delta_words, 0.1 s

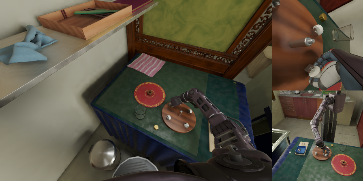R 284 673 407, 11 87 48, -92 27 -28, 26, tips 13 21 104, 20 59 105, 6 60 105, -9 35 47, -18 35 43. Base. Camera 724, 0 78 62, 100 0 0

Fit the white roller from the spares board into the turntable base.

R down 9 tipaway 0 close 15t501515496i499493498m500492498r500500500l500500500
